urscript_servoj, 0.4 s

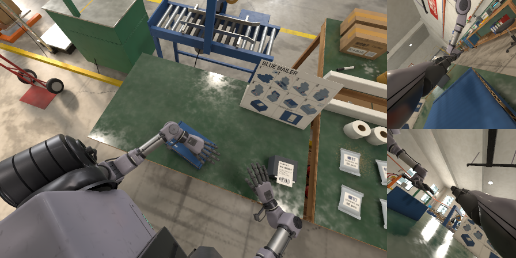R joints 9 12 61 111 -81 -110, 439 -106 903, 26 81 -53, 16 51 85, 29, tips 55 104 74, 30 143 97, 5 153 102, -20 145 97, -44 122 85. L joints -15 12 106 75 -70 -89, 348 133 896, 26 -42 -87, -16 87 -47, 28, tips 55 -104 75, 30 -140 101, 5 -153 101, -20 -144 98, -44 -122 86. Torso joints 609. Base. Camera 198 41 1696, 25 27 -93, 73 -68 0
servoj([0.1631, 0.2133, 1.0666, 1.9402, -1.4093, -1.9185]) # right
rq_move(178) # right
set_thumb([0.055, 0.104, 0.074]) # right
set_index([0.030, 0.143, 0.097]) # right
set_middle([0.005, 0.153, 0.102]) # right
set_ring([-0.020, 0.145, 0.097]) # right
set_little([-0.044, 0.122, 0.085]) # right
servoj([-0.2569, 0.2013, 1.8554, 1.3016, -1.2240, -1.5562]) # left
rq_move(181) # left
set_thumb([0.055, -0.104, 0.075]) # left
set_index([0.030, -0.140, 0.101]) # left
set_middle([0.005, -0.153, 0.101]) # left
set_ring([-0.020, -0.144, 0.098]) # left
set_little([-0.044, -0.122, 0.086]) # left
set_torso([0.609])
set_base([0.000, 0.000, 0.0000])

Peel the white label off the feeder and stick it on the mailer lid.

servoj([0.1612, 0.2121, 1.0674, 1.9403, -1.4089, -1.9196]) # right
set_thumb([0.056, 0.104, 0.074]) # right
set_ring([-0.020, 0.144, 0.098]) # right
set_little([-0.044, 0.121, 0.085]) # right
servoj([-0.2591, 0.2043, 1.8567, 1.3051, -1.2228, -1.5558]) # left
rq_move(182) # left
set_index([0.030, -0.143, 0.097]) # left
set_middle([0.005, -0.154, 0.102]) # left
set_base([0.080, -0.055, -0.1742])
